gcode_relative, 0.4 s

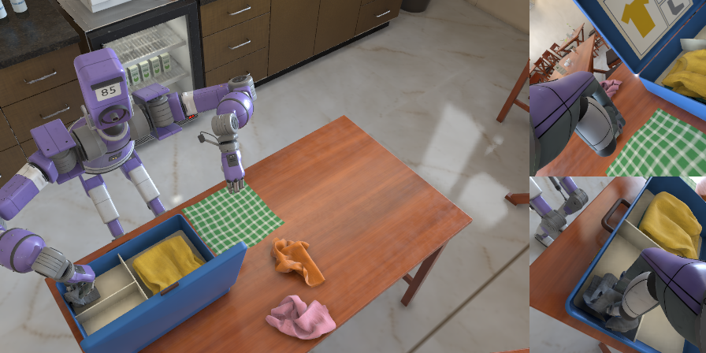R 477 -343 82, 0 -36 -93, 0 93 -36, 7, tips 16 31 125, 22 53 126, 3 52 126, -13 48 121. L 524 214 227, 9 -3 -100, -94 34 -9, 0, tips 21 -44 80, 17 -48 125, 6 -43 74, -10 -40 66. Base. Camera 1358 -325 1486, -50 41 -77, 60 80 3

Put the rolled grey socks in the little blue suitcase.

T1 G91 G1 X0.1 Y-0.1 Z-16.1 A-14.2 B0.0 C-0.1 S0.0
